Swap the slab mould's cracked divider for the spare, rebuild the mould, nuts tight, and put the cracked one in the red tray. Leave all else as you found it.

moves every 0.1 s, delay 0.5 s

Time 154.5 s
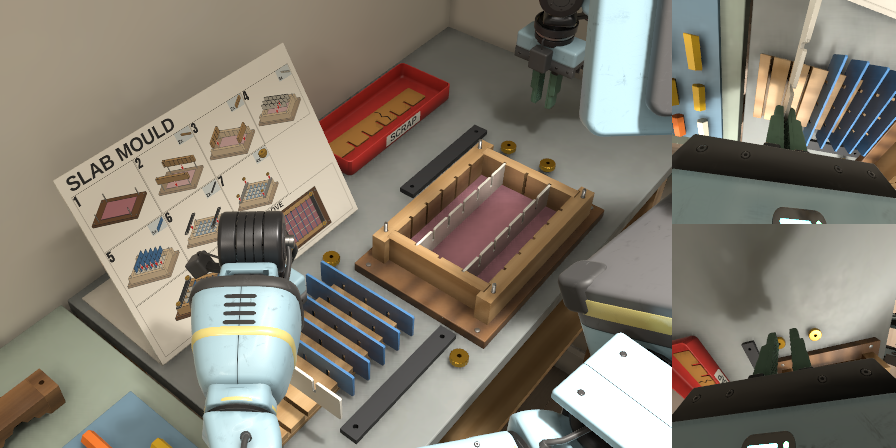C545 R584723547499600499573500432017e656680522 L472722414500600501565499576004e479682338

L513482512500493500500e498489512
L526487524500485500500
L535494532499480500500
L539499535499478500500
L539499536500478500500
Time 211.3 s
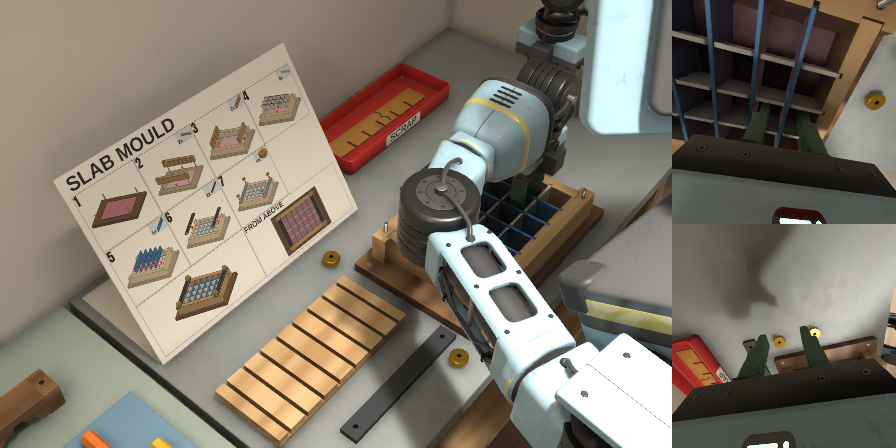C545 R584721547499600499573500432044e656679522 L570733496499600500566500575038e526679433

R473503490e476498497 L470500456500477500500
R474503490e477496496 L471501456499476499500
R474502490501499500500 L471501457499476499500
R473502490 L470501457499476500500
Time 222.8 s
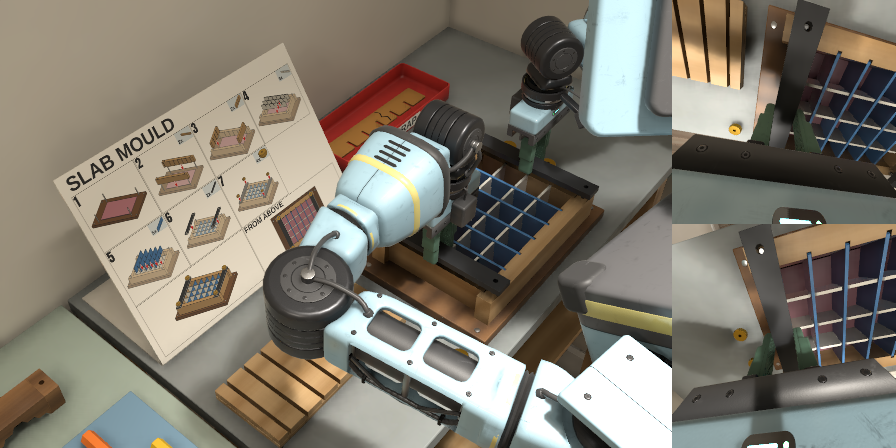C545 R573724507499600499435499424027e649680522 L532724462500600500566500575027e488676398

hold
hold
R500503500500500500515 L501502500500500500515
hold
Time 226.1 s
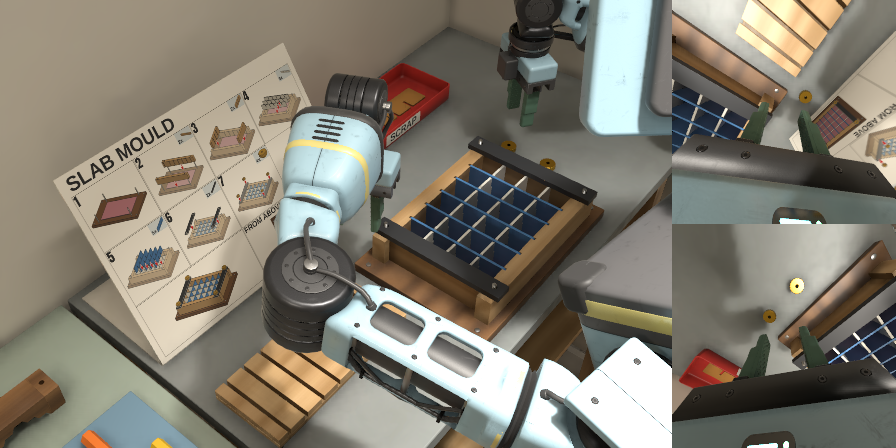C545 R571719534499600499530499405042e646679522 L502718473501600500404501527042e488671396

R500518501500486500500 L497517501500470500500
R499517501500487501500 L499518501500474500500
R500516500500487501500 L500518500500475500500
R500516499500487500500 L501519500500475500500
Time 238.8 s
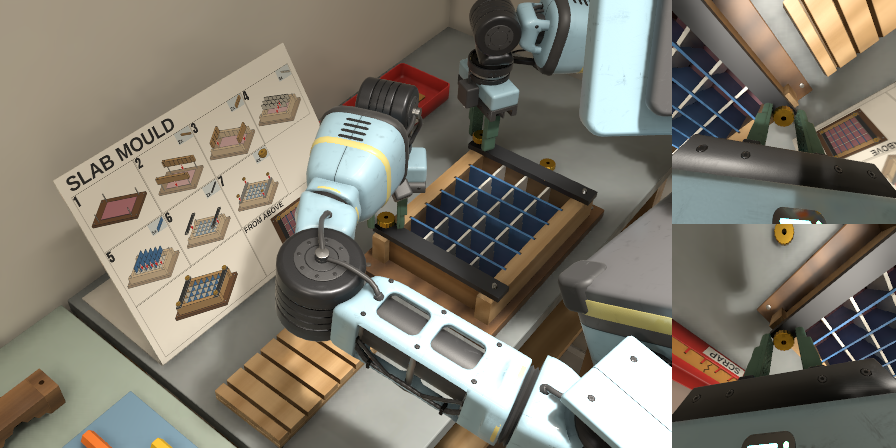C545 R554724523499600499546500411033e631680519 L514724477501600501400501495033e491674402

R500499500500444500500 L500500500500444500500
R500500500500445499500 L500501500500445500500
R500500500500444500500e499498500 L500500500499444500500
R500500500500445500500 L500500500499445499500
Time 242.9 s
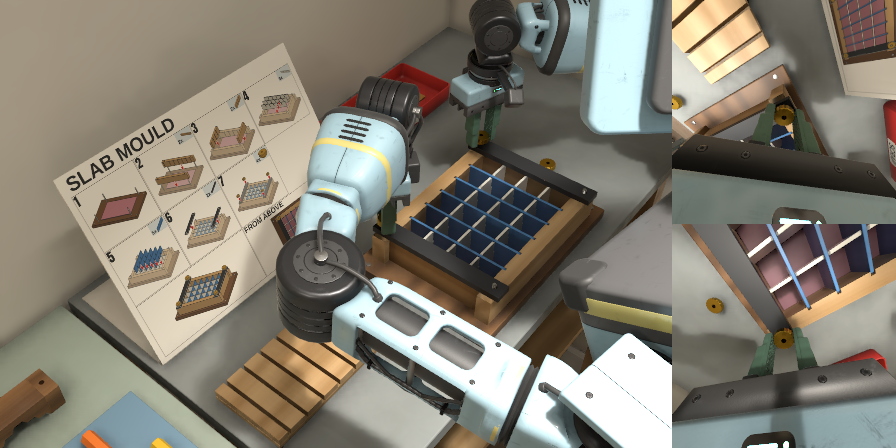C545 R554724524498600500410498457026e631680519 L514724477501600501497499600026e491675403

R501500499500555500500 L500500500501555500500
R500500499500551500500 L500500500501551500500
R500500499500533500500 L500500500501532500500
L500500500501511500500
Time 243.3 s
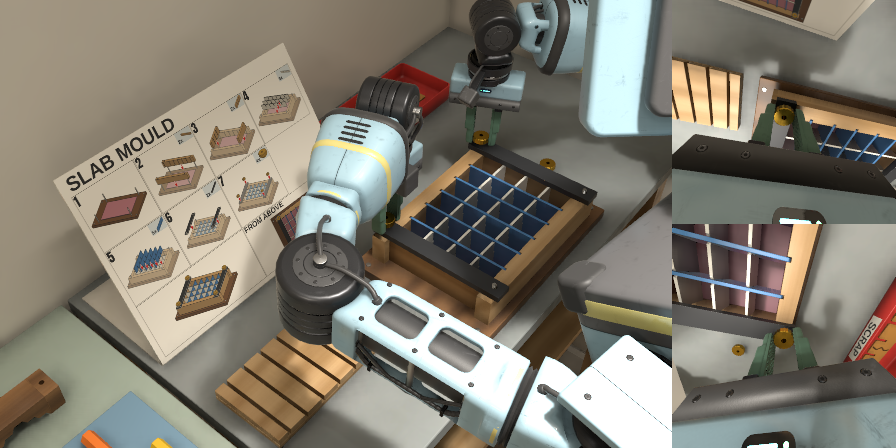C545 R554724524499600500407499537026e631680519 L514724477501600501572499569026e491677403

hold
hold
R500500500500500500510 L500500500500500500510
R500500500500500500507 L500500500500500500507
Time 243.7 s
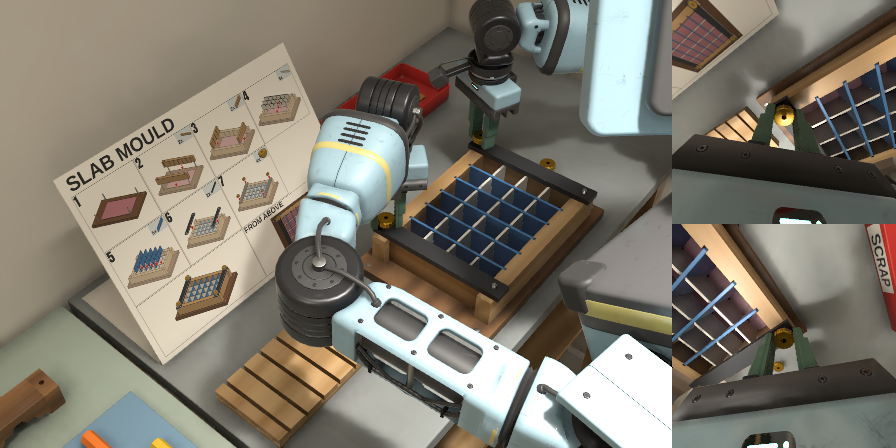C545 R554724523499600500455500589026e631680519 L514724477501600501600499505026e491678403

hold
hold
R500500500500488500500 L500500500500488500500
R500500500500466500500e501498500 L500500500500467500500
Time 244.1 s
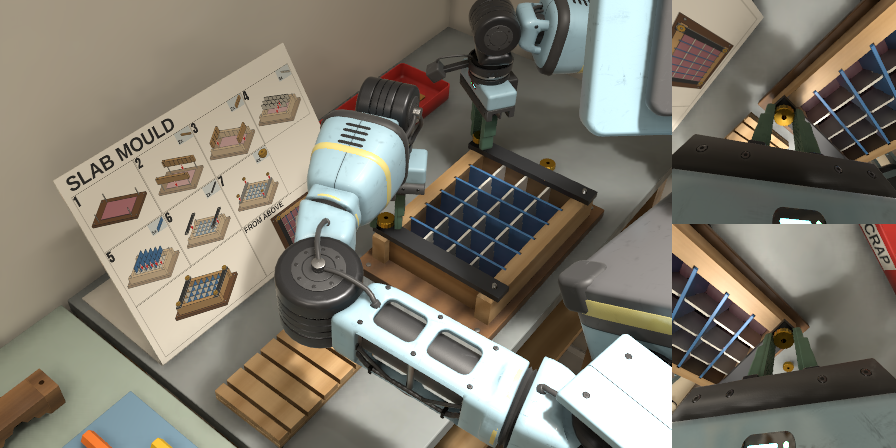C545 R554724523499600499473500596026e631680519 L514724477501600501599500487026e491678403

R500500500500450500500 L500500500500452500500
R500500500500445500500 L500500500500446500500e500494499
R500501500500445500500 L500500500500444499500
R500500500500445500500e500498500 L500499500500444499500
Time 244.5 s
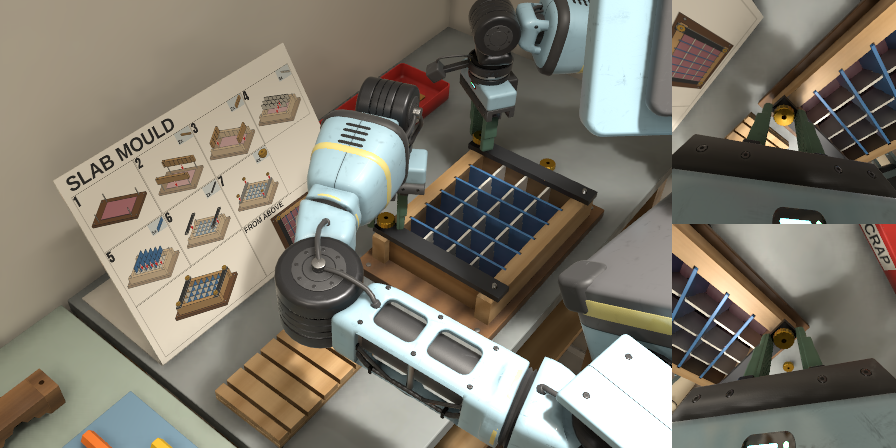C545 R554724523499600499473500596033e631680519 L514724477501600501599500487033e491678403

R500500500500444500500 L500500500500444499500
R500499500500444499500 L500500500500444500500
R500501500499444499500 L500501500499444500500
R500500500499444500500e500499500 L500500500499445499500
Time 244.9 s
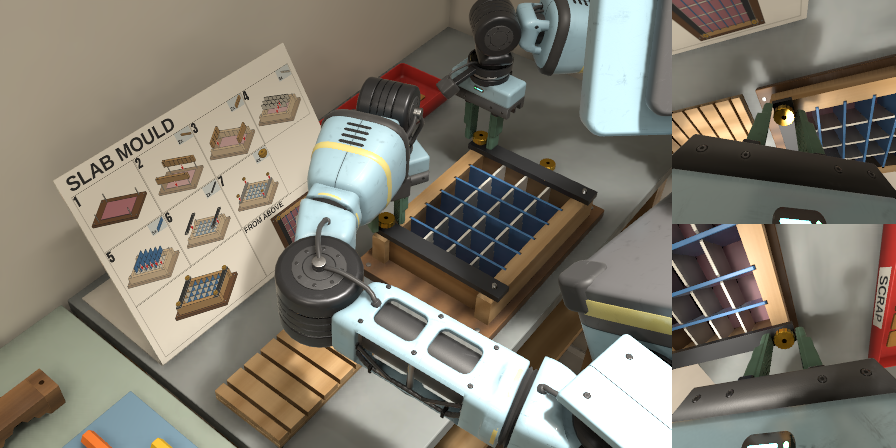C545 R554724523499600500420499561033e631680519 L514724477500600501588499547033e491677403

R500500500500444500500 L500500500500445499500
R500499500500444500500 L500500500500444500500
R500501499500444499500 L500500500500444500500
R500500500500445500500e500498500 L500500500500444500500
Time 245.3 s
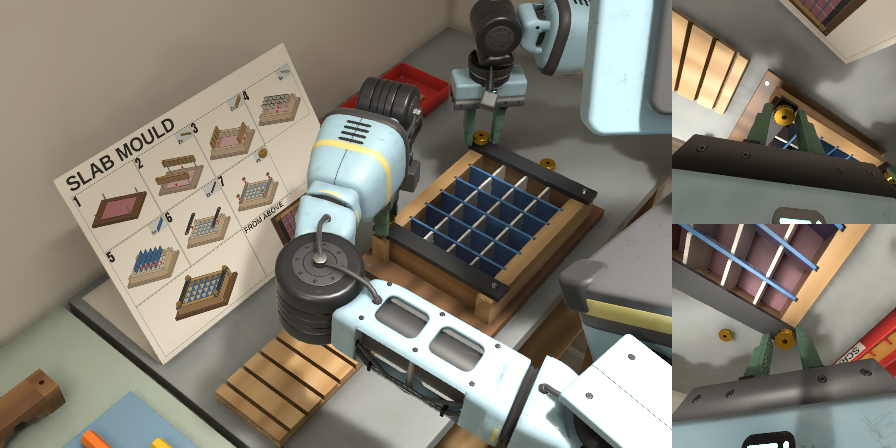C545 R555724523499600500402499483033e631680519 L514724477500600502524498597033e491676402

R500500500500444500500 L500500500500444499500
R500499500500444500500 L500500500500445499500
R500501500500445499500 L500500500500444499500e500493499
R500500500500445500500e501498501 L500500500499444500500
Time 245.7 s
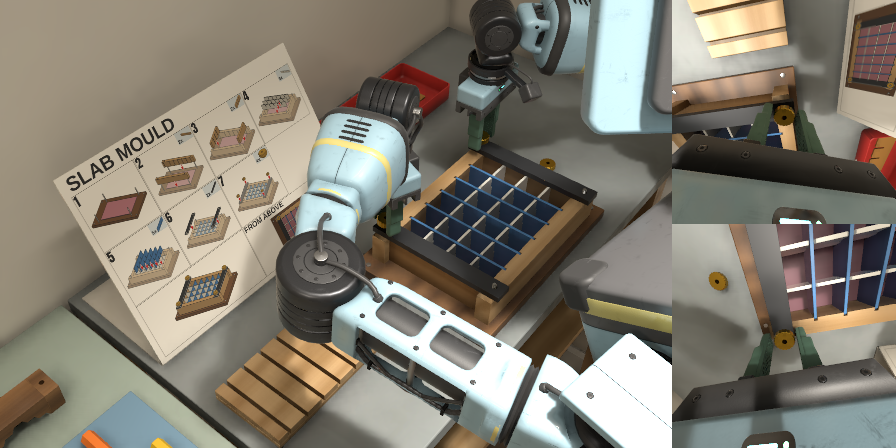C545 R554724523499600500447499416033e631681519 L514724477500600501445499584033e491675403

R500500500500445500500 L500500500499445500500
R500499500500444500500 L500499500500445500500
R500500500500444499500 L500499500500445500500
R500500500500444499500e500498499 L500500500500444499500
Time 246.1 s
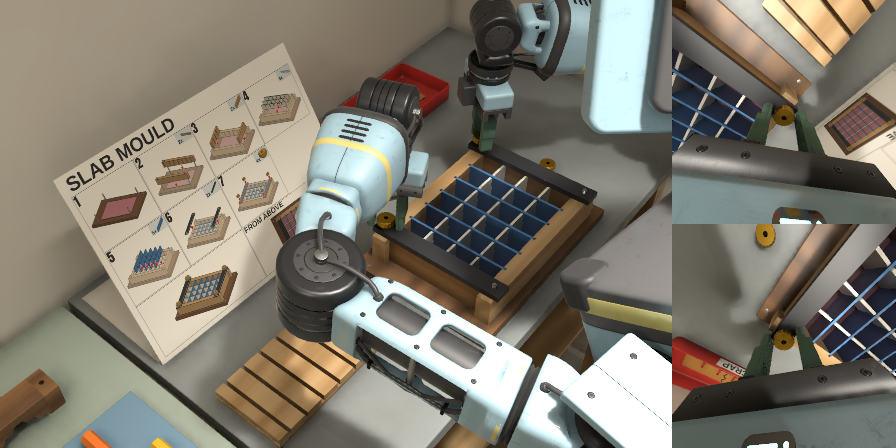C545 R555724523499600500516500401033e631681519 L514724477501600502403500526033e491674402

R500500500499445500500 L500500500500444499500
R500500500499444500500 L500500500499444500500
R500502500500445500500 L500502500499445499500
R499499501500445500500e500497500 L500499501500445499500
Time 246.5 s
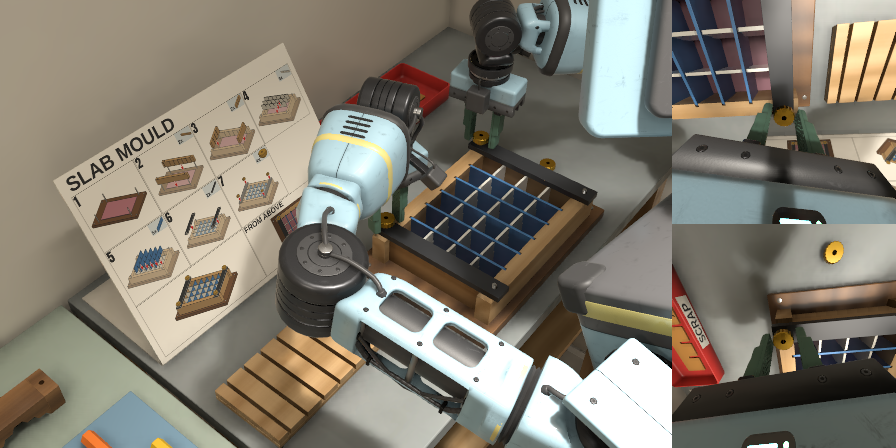C545 R554724523499600500589501454033e631681519 L514724477500600501421501438033e491672402

R500500500500445500500 L500500499500445500500
R500499500500444500500 L500500499499445500500
R501500500500457500500 L500500500499457500500
R500501500500479500500 L500500501500479500500
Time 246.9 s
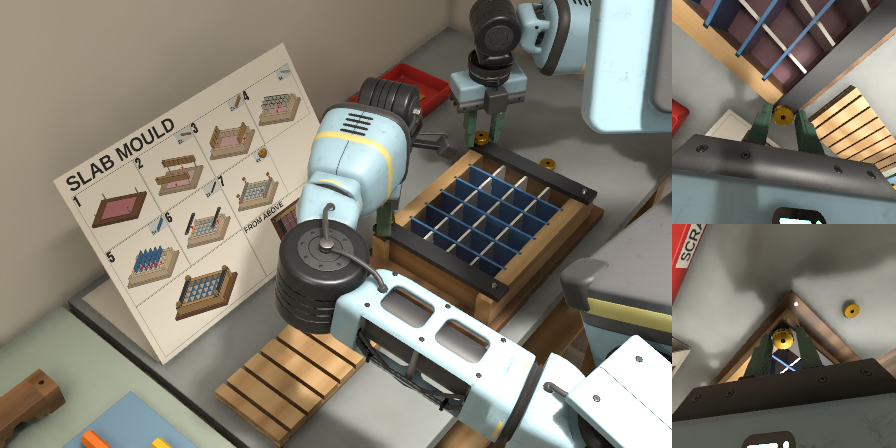C545 R555724523499600499594501535033e631681519 L514724477500600501493501400033e491670402

L500500500
hold
hold
hold
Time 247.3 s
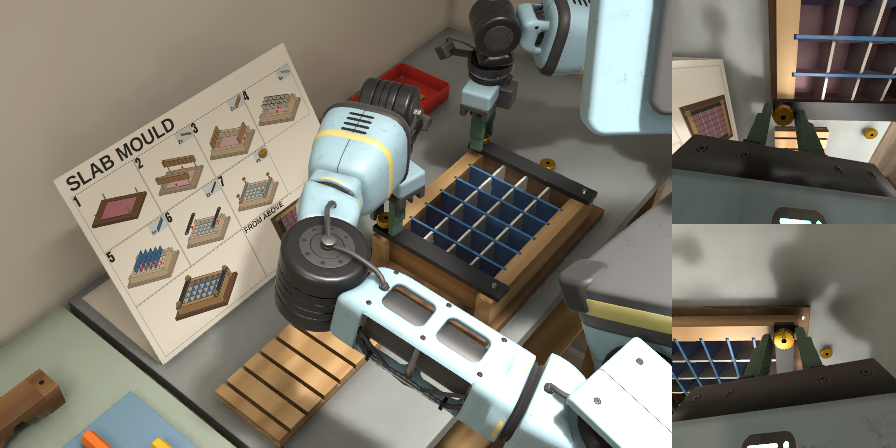C545 R554724523499600500538501592033e631681519 L514724477500600501568501427033e491669402

R500500500500500500467 L500500500500500500467
hold
hold
hold
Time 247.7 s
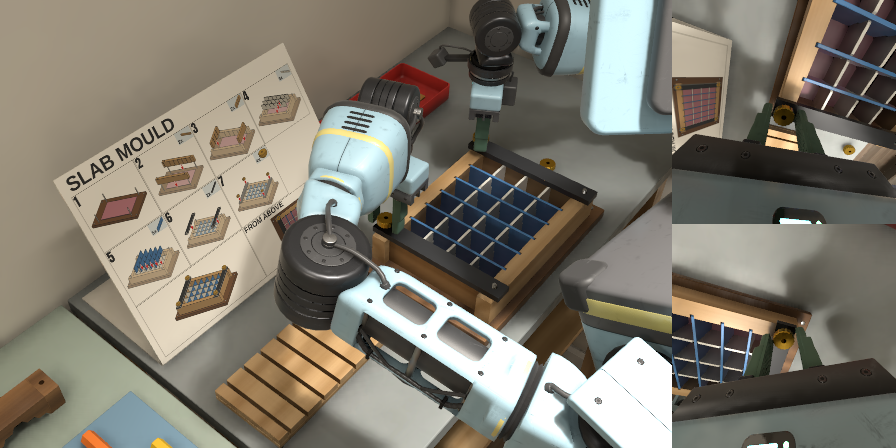C545 R554724523499600500520500598033e631681519 L514724477500600502581501441033e492669402

R500499500500504500500 L500500500500504500500
R500499500500523500500e499497500 L500500500500523500500
R500500500500543500500e499497500 L500500500500543500500e500501500
R500500500500553500500 L500500500500552500500
R500499500500555500500 L500500500500555500500
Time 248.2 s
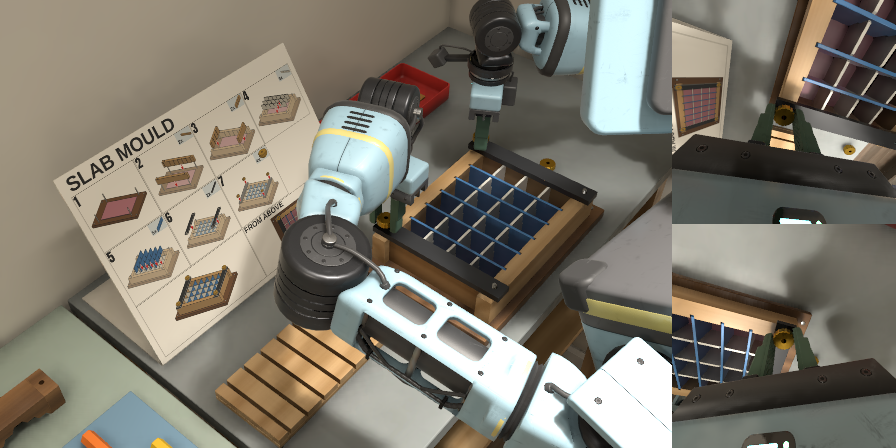C545 R554724523499600500521500598026e631681519 L514724477500600502580501441026e492669402

R500500500500556500500e501499500 L500500500500556500500
R500500500500555500500 L500500500501555501500
R501500501501556500500 L500500500501556501500
R501500501501556500500e500499500 L500500500501555500500
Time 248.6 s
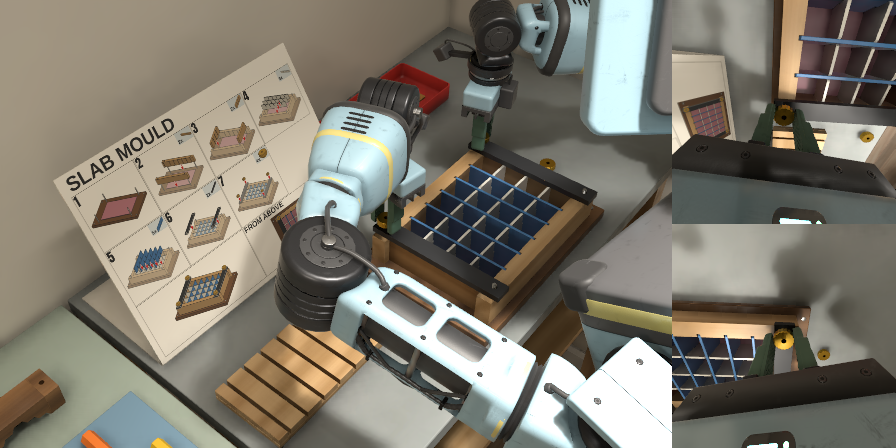C545 R554724523499600500551501586026e631680519 L514724477500600502557501418026e491669402

R501500501501556500500 L500500500501556500500
R501499501501556500500 L500500500501556500500
R501500501501556500500e501499500 L500500500501556500500
R501500501501556500500 L500500499501556500500
